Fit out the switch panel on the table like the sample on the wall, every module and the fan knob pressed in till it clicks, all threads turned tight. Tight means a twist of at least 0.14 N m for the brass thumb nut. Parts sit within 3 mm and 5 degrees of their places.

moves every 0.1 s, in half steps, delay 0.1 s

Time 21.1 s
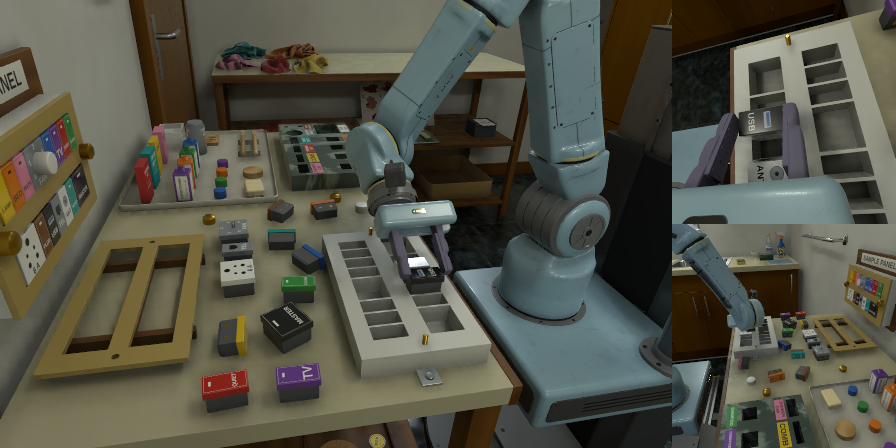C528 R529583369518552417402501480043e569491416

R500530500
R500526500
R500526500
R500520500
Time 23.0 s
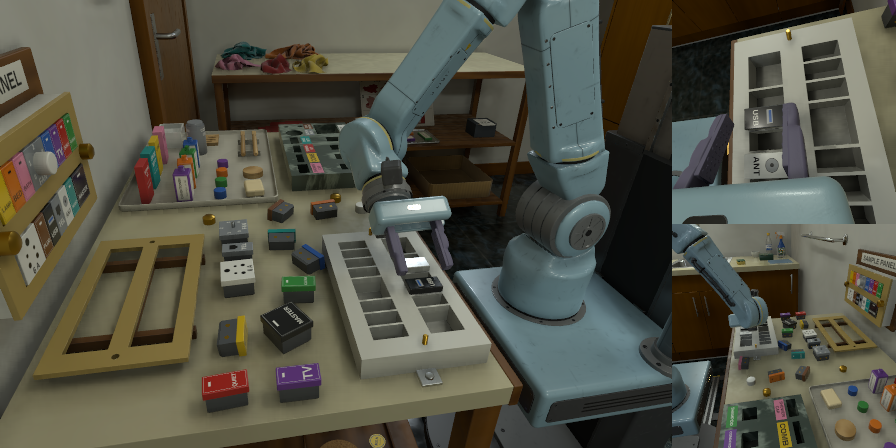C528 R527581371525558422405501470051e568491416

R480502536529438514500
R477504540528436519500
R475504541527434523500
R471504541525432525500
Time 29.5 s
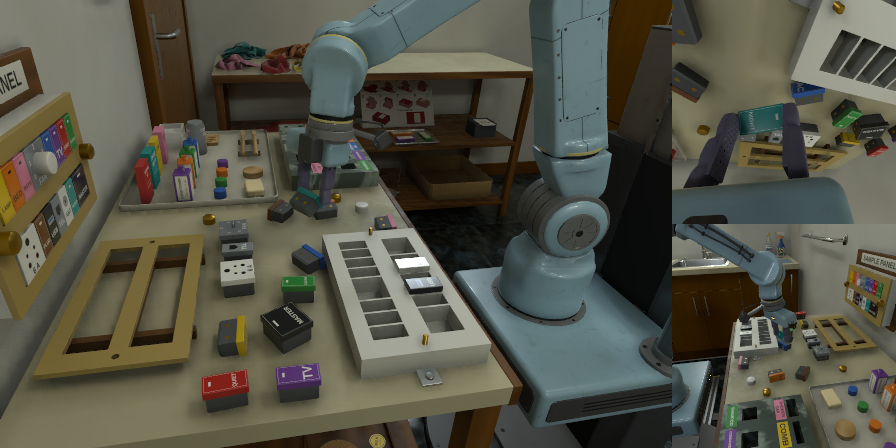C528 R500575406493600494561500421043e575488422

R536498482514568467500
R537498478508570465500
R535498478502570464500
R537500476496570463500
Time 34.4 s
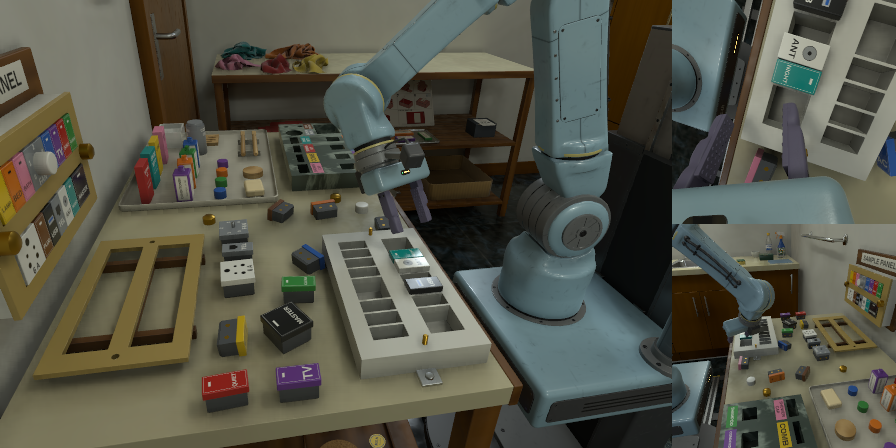C528 R529582399534588467431500428051e577488421

R509506545526436535500
R507504543523436539500
R505506541519438541500
R504506537513438542500
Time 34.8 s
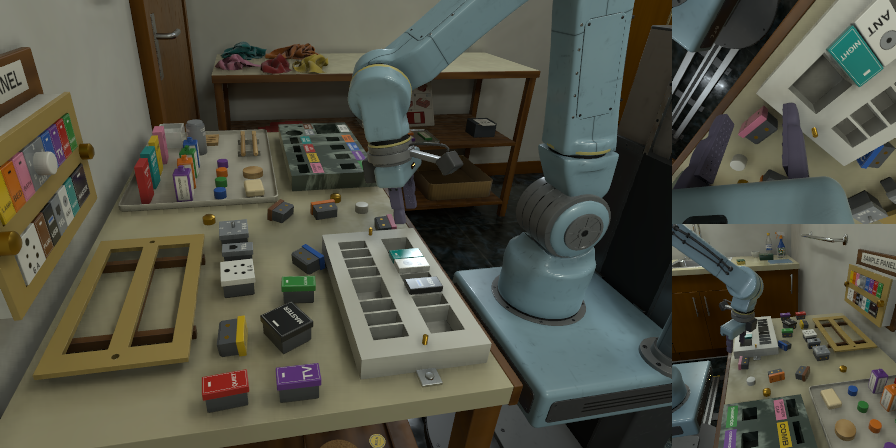C528 R530583407519598492465500406051e585486422

R502506532507442541500
R501508524504450535500
R500516516501466524500
R501520510500480514500
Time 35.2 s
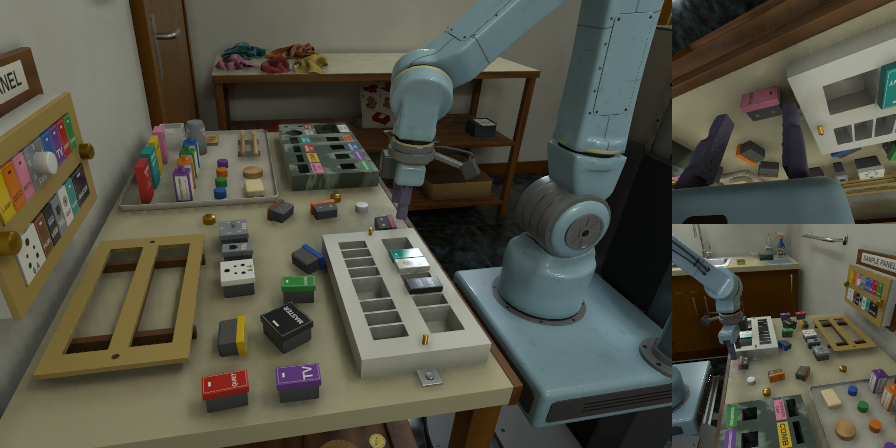C528 R530585414493600499506500400051e598485424

R502512504
hold
hold
R500516500500500502500
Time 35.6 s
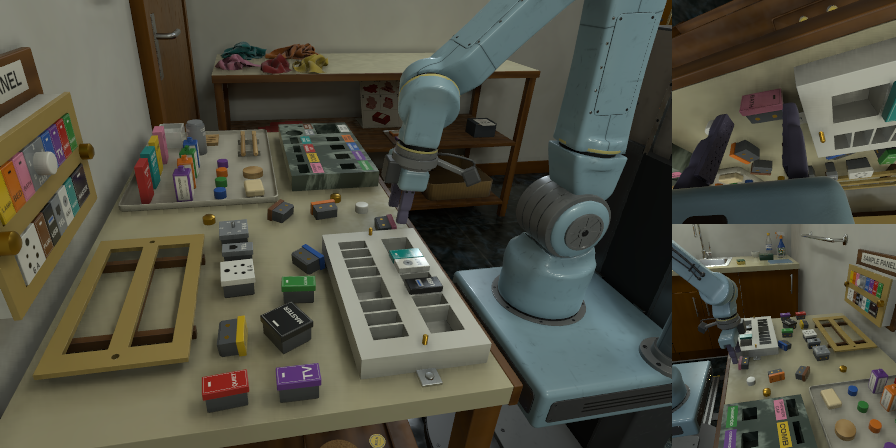C528 R530587414489599499511500401051e599485425

R498528502
R498530502
R500524500
R502516502
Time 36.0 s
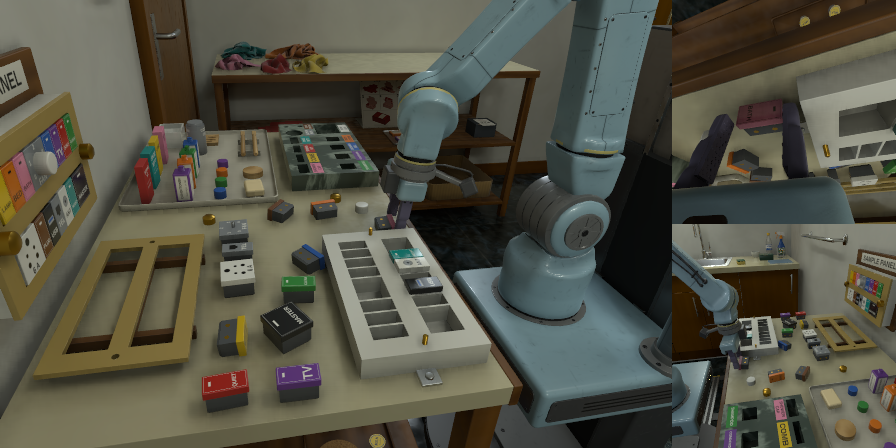C528 R530593415488599499511500401051e595485424

R500508504
hold
hold
R500500500500500500491
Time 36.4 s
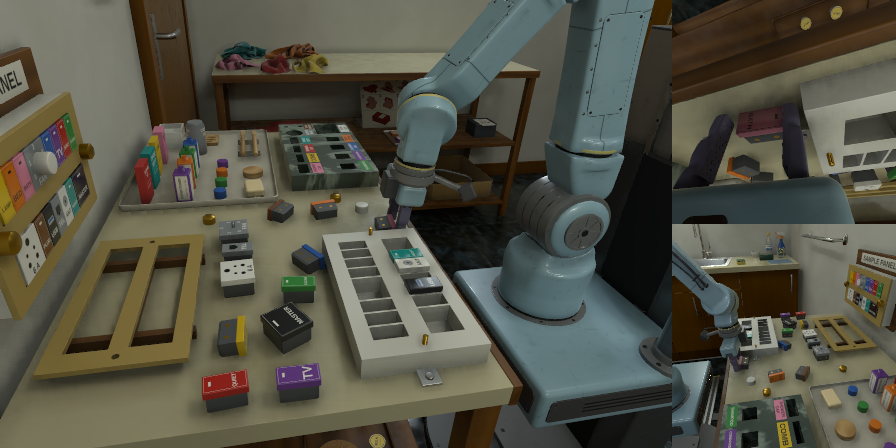C528 R530594415488599499511500401051e594485424

hold
hold
hold
hold
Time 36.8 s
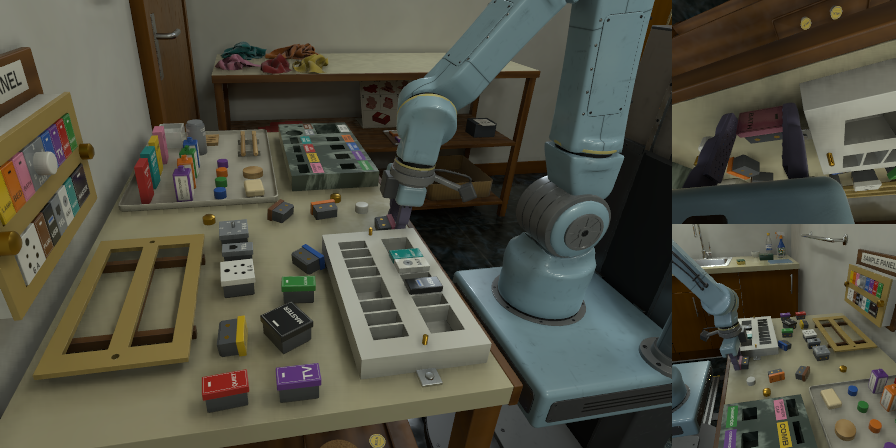C528 R530594415488599499511500401044e594485424

R500500500500500500497
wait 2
R500486500
R500468498
R497450488
R491442475
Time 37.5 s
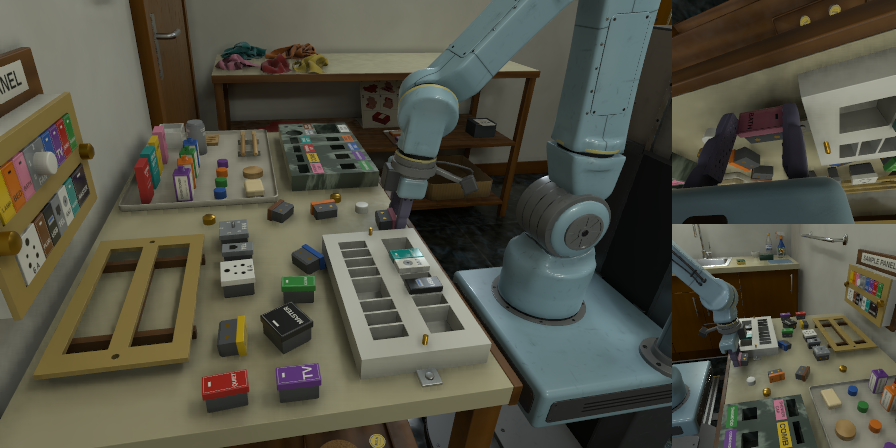C528 R530589415488599499511500401044e597485424

R485454454500506496500
R479472437501512490500
R478486431500524480500
R480492433499536472500
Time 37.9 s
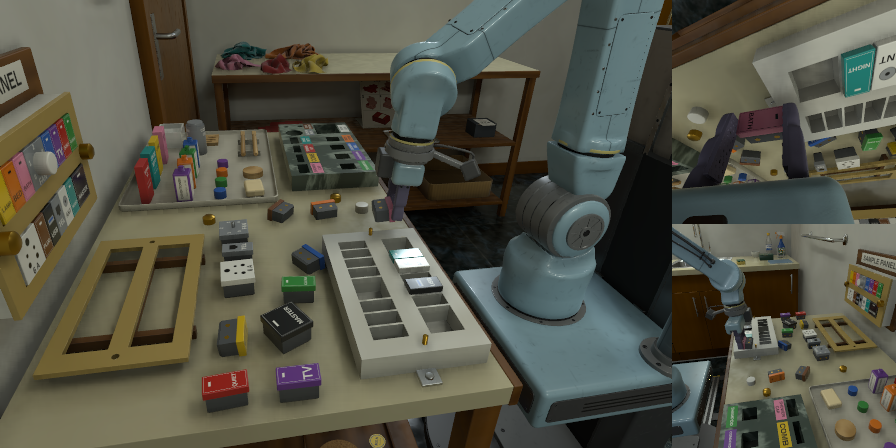C528 R527580404493600500505500400044e598485423

R482496431496546465500
R484496430491550461500
R484496430487554460500
R482498431482554462500
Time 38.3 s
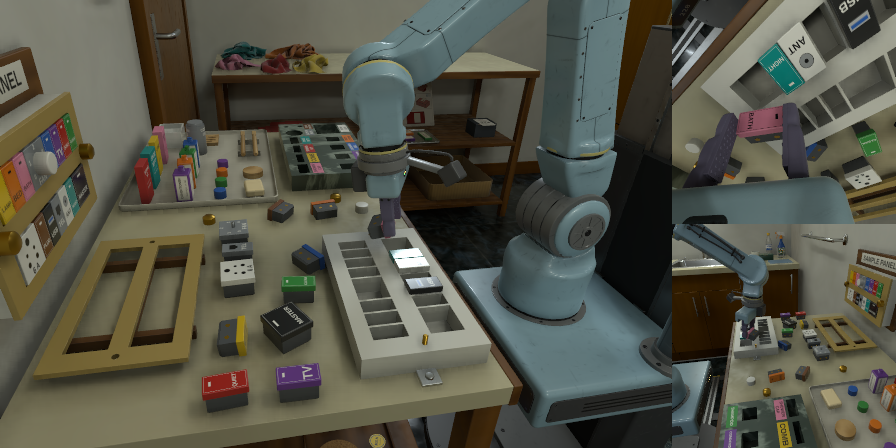C528 R523579387522597492465500406044e578488417

R484498434478556461500
R482496435474556463500
R482496435470556468500
R481496437467558470500
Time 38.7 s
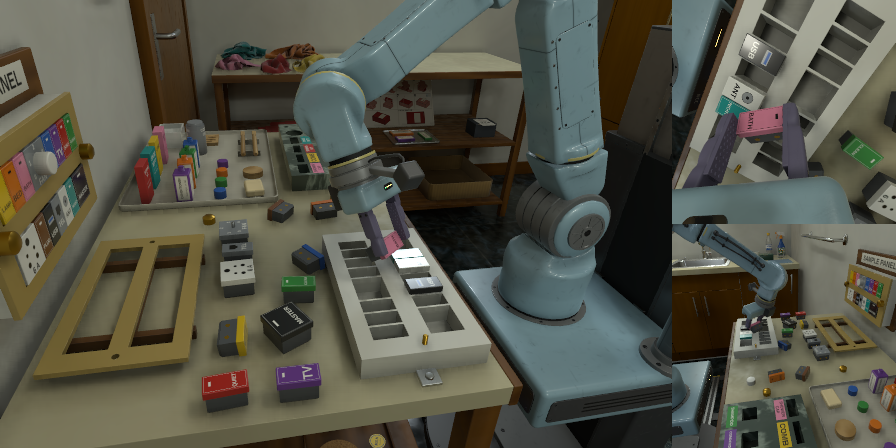C528 R520578374538587468434501425044e568491414

R481496443465558474500
R480496447462556479500
R479498453462554483500
R482500462465546488500
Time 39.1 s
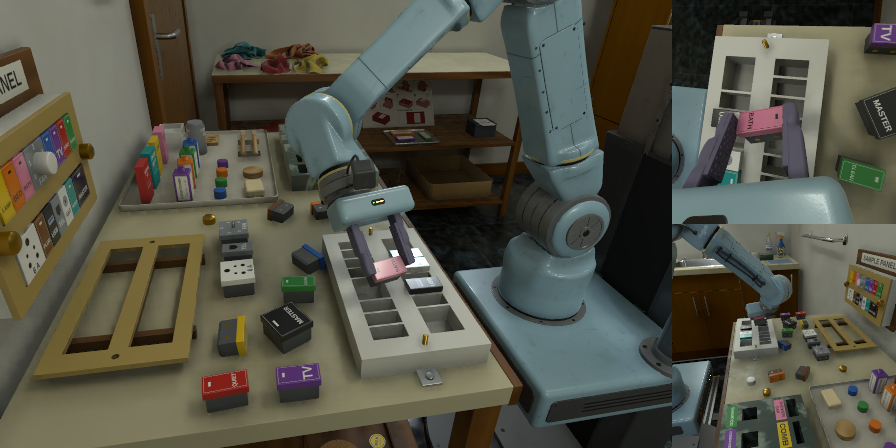C528 R516577360529564429407501463044e562493415

R487504474475534493500
R492508483484522496500e497502492
R495506493492512499500
hold
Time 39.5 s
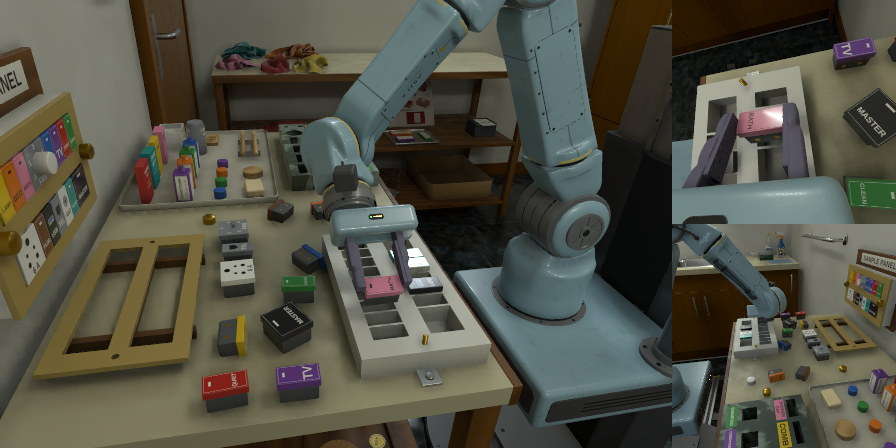C528 R514579356518553417402501479044e561494414

R500500502
hold
R500502500
R502510502
R502516504500498502500
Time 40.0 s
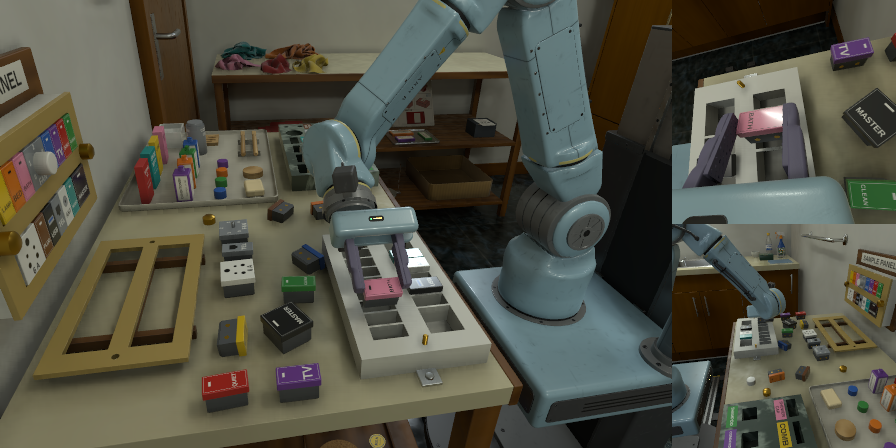C528 R513579356517553417402501480044e561494414

R499518506
R497516508
R499510510
R499500512
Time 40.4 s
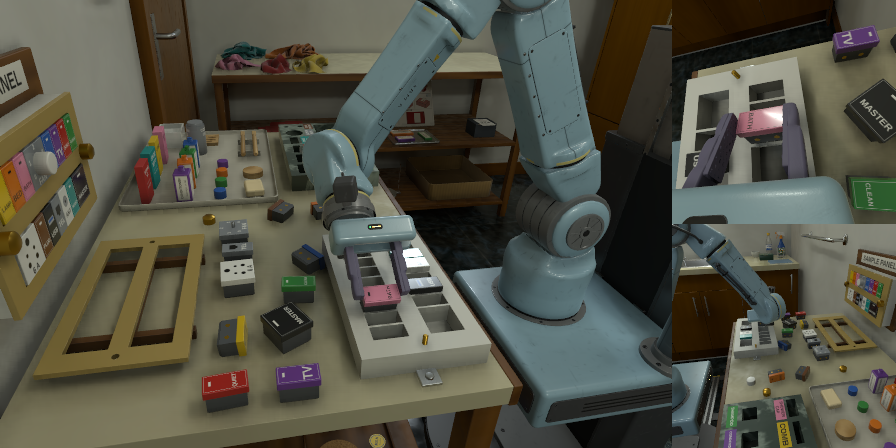C528 R513582357517553417402500479044e558495414

R498498516
R496500516502500500490
R499504512
R499508506
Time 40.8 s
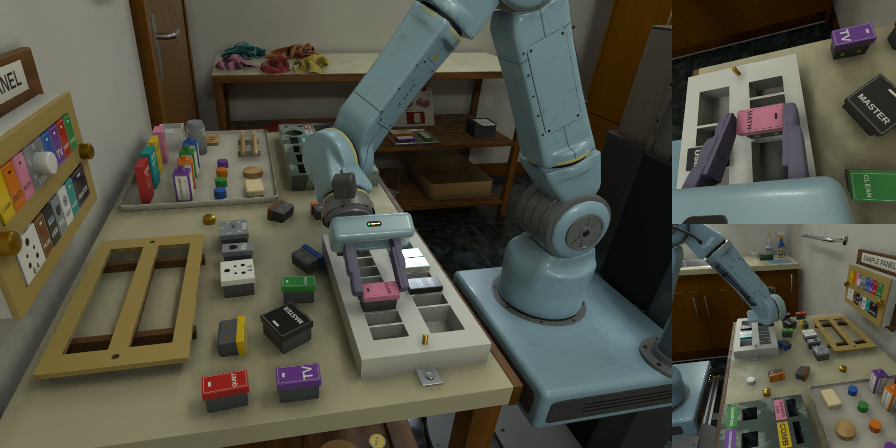C528 R513582359517552416402500480044e558495415

R500516504
R500522504
R500526504
R498532504
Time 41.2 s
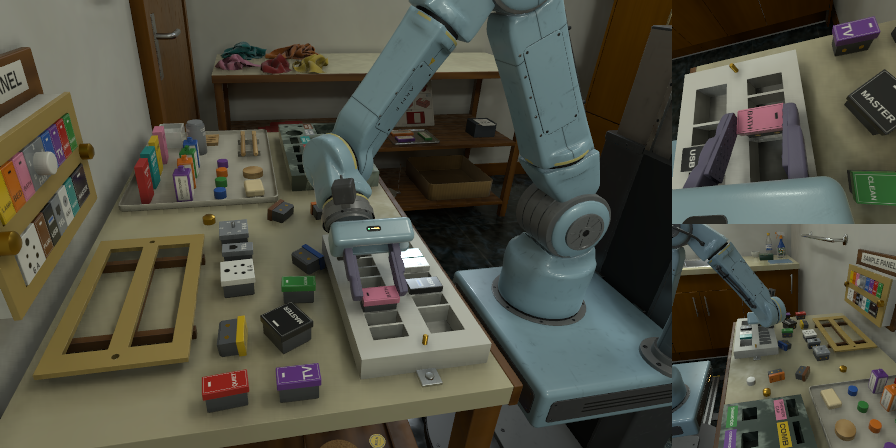C528 R513585359518551416402501480044e556496414

R500528502
R500526502
R500518500
hold
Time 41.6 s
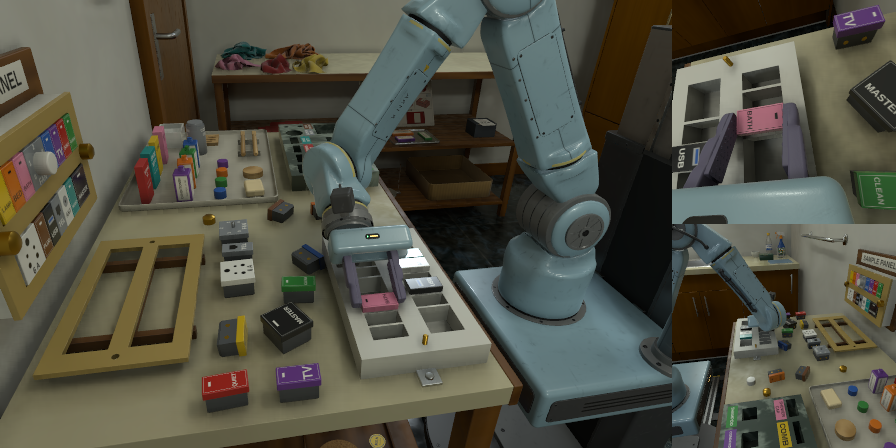C528 R513587359518551416402501480044e554497414

hold
R500510500
R500504500506498503510
R500502500506498503507
hold
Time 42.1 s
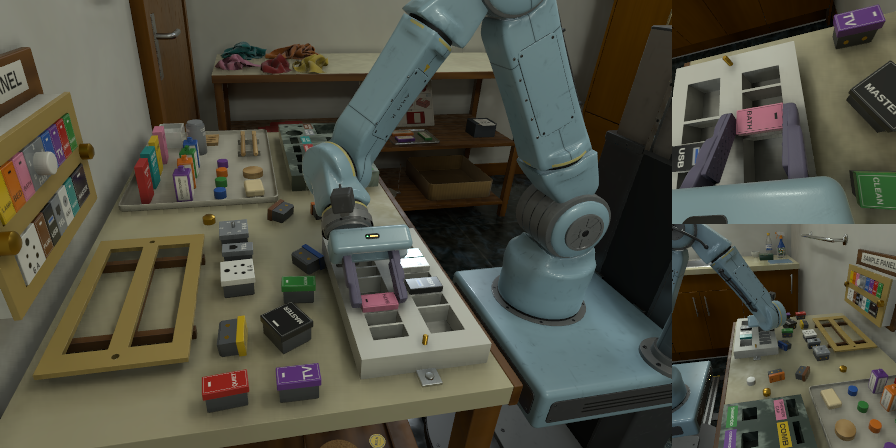C528 R513587359518552417402501480053e555497414

hold
hold
hold
R500486500
R498474500
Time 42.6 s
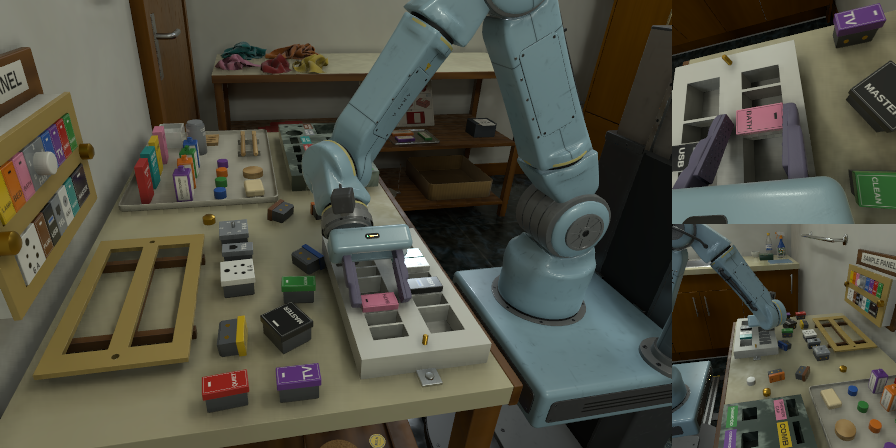C528 R513587359518553417402500479051e555497414

R492472497508492503500
R485484492518482504500
R479494489529468510500
R475500489539456515500
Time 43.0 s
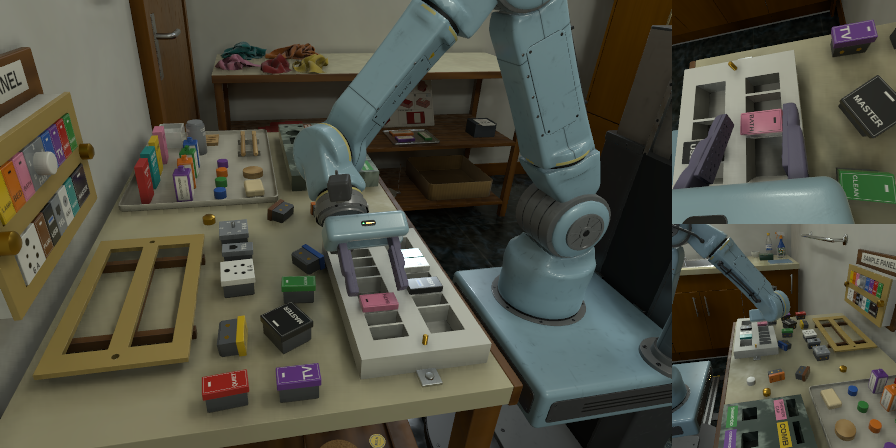C528 R511582358522558422404500473051e557495413

R467504488546448522500
R465506488547446528500
R461506487544446534500
R457506487542444539500
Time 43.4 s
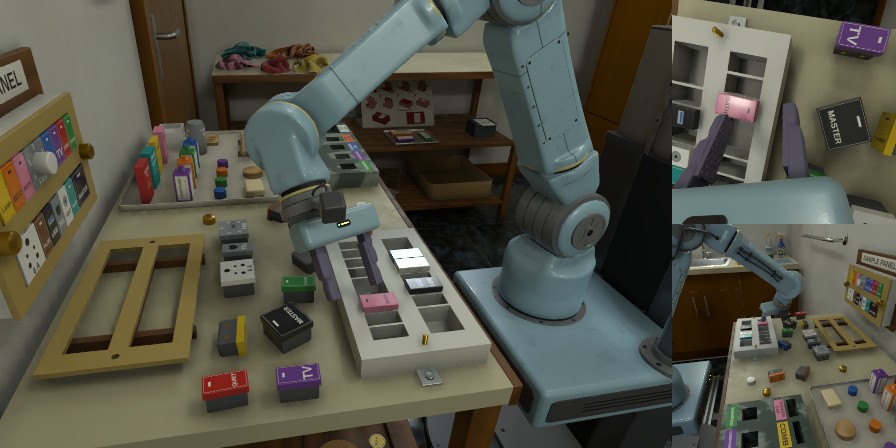C528 R504582356533585460423500436051e553500403

R455504487537444543500
R456504485533444544500
R456504483527444548500
R452504482522444551500
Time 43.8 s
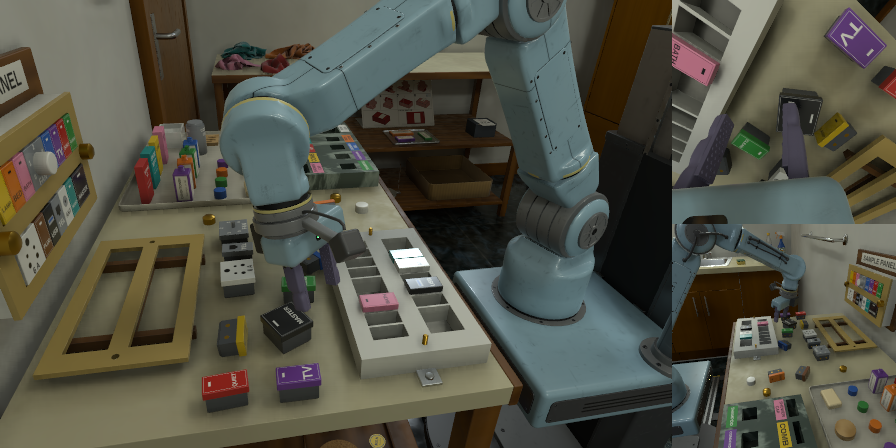C528 R494583352512599494456500410051e553502394

R454504482516444554500
R456504481511444556500
R462506481506448551500
R468508482501456542500
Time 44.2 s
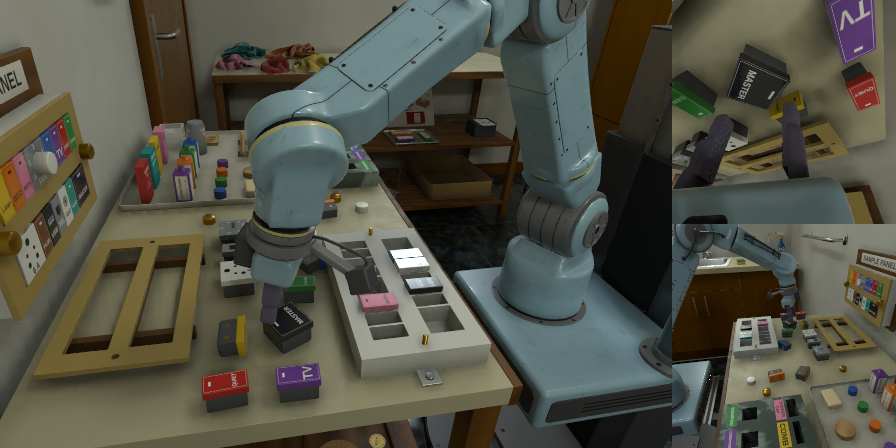C528 R484584348473596501496500400051e558500391

R477516487498470530500
R489520495498482518500
R496516500499492508500
hold
